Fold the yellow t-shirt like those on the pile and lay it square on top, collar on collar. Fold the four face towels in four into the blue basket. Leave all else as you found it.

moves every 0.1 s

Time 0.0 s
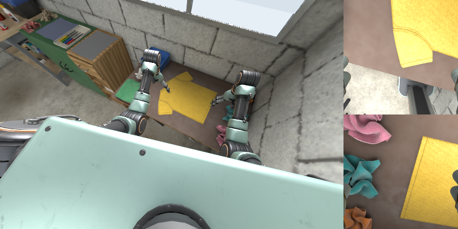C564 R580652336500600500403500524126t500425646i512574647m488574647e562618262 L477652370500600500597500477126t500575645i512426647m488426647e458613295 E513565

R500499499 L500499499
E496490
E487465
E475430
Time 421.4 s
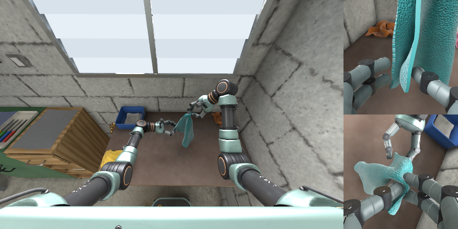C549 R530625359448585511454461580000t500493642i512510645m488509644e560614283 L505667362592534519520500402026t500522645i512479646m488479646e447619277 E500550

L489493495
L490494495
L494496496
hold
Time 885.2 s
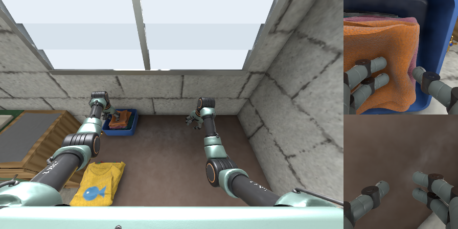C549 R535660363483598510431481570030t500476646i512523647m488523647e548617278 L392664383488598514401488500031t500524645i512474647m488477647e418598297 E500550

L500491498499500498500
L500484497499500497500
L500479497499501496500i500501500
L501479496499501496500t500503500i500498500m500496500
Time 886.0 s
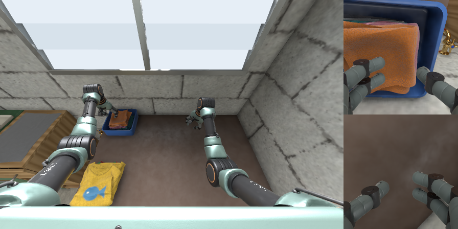C549 R535660363483598510431481570030t500476646i512523647m488523647e548617278 L395651379496599511400496499040t500529645i512472647m488472647e414599294 E500550

L512477489499499496500
L511478490499498496500
L507486493
L503494496
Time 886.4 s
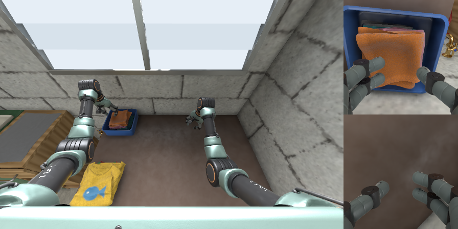C549 R535660363483598510431481570030t500476646i512523647m488523647e548617278 L399643376500599510400500497040t500529645i512472647m488472647e413600292 E500550

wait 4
L501499499
hold
hold
R504494496501500500500t500492500i500508500m500508500 L508497493501498499500t500508500i500492500m500492500
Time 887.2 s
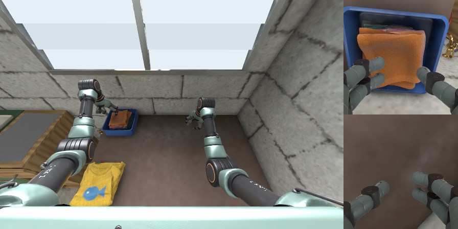C549 R535660363483598510431481570030t500476646i512523647m488523647e548617278 L399643376500599510400501497040t500529645i512472647m488472647e413600292 E500550

R507490493503500499500t500483500i500516500m500517500 L515494487503496498500t500517500i500483500m500483500
R509487491503500499500t500476500i500524500m500524500 L519493483503494497500t500524500i500476500m500476500
R508487490503501499500t500473500i500527500m500528500 L519493483503494497500t500524500i500476500m500476500
R509487491503501499500t500479500i500522500m500522500 L518494483503494497500
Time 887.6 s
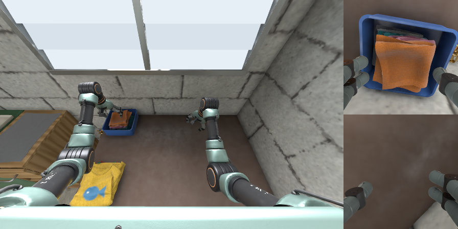C549 R538655360484598515432478570081t500450646i512548647m488549647e548619275 L407641370503599515401505489089t500554646i512448647m488447647e412606286 E500550

R509489491503500499500i500514499 L518495484503494497500
R509489492503500499500 L518494484503494497500m500497499
R508488492503500500500 L519494484503494497500
R508488491503500500500 L519494484503494497500
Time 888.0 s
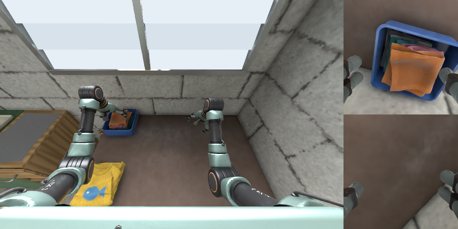C549 R541651357485597519431476569099t500442646i512558646m488558647e550621271 L414639363505598520402509481099t500559646i512442647m488442647e412612279 E500550

R508488491503500499500 L519494484503494497500
R508488491503501499500 L519494484503494497500
R508488492503501499500 L518494484503494497500
R508488492503500499500 L518494484503494497500
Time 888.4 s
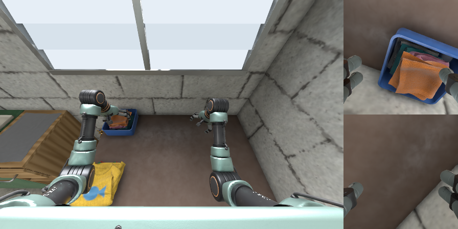C549 R545646354487596524432474568099t500442646i512558646m488558647e551623268 L421636357507597525405514473100t500559646i512442647m488442646e413616273 E500550

R509488491503500499500 L519495484503494497500
R509488491503500499500 L519495484503495497500
R508488492503500499500 L519494484503495497500
R508488492503500500500 L518494484503494498500
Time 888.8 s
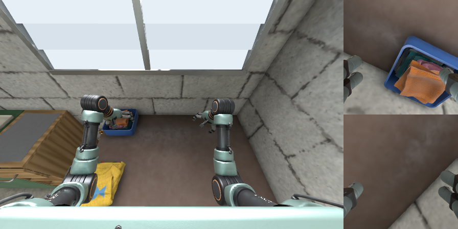C549 R548641351488595528431472567099t500442646i512558646m488558647e552624265 L429634351509595530408520466100t500559646i512442647m488442646e416620267 E500550

R508488491503501500500 L518494484503494498500
R509488491503501499500 L519494484503494497500
R508488492503500499500 L518494485503494497500
R508488492503500499500 L518495485503494497500
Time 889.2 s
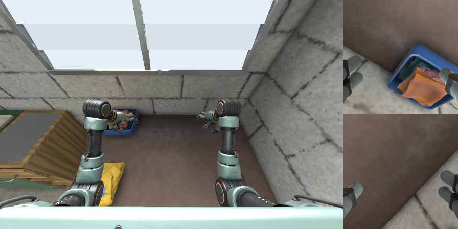C549 R551636348489594532431469566099t500442646i512558646m488558647e555625263 L436632345510593535412525459100t500559646i512442647m488442646e422624261 E500550

R507489492503500499500 L517495485503495497500
R505492494 L511496490502497498500
hold
hold
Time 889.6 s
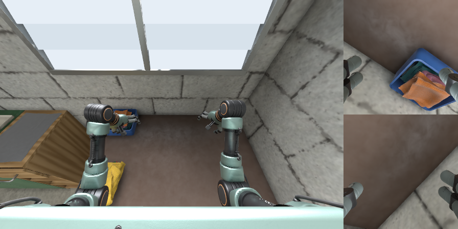C549 R553634346490593534431469565099t500442646i512558646m488558647e557626262 L440631342510592538414528456100t500559646i512442647m488442646e427626258 E500550

hold
hold
L500499498
R500499499
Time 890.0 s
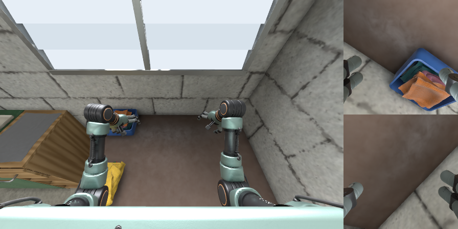C549 R553634346490594534431469565099t500442646i512558646m488558647e557626262 L440631342511592537414528456100t500559646i512442647m488442646e427626258 E500550

hold
R499500499
hold
hold
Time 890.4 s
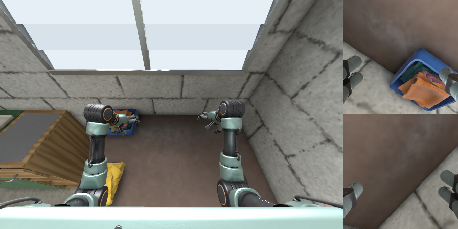C549 R552634346490594534431469565099t500442646i512558646m488558647e557626262 L440632342511592537414528456100t500559646i512442647m488442646e427626258 E500550

L490505505501504503500t500493500i500503500m500505500
L480511511501508506500i500504500
L474515514501510507500m500505500
L474514514502511507500t500498500i500504500m500504500
